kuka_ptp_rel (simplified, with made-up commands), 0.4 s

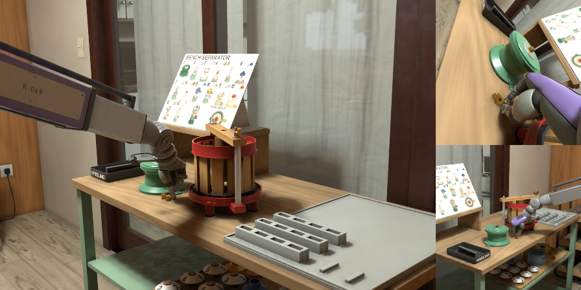R joints -21 69 166 22 -34 -53, 695 295 19, 17 -12 -98, 56 83 0, 0, tips 16 42 122, 17 58 122, 7 36 81, -8 29 69, -17 30 59. Torso joints 696. Base. Camera -13 -948 456, 56 80 -20, 82 -58 -2

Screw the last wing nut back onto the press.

PTP_REL {A1 0.10, A2 2.59, A3 -9.9, A4 -1.24, A5 -2.45, A6 1.46}
SET_middle({middle_x -0.4, middle_y 0.7, middle_z -3.6})
SET_ring({ring_x 0.2, ring_y -0.3, ring_z -5.0})
SET_little({little_x -0.3, little_y 1.1, little_z -1.6})
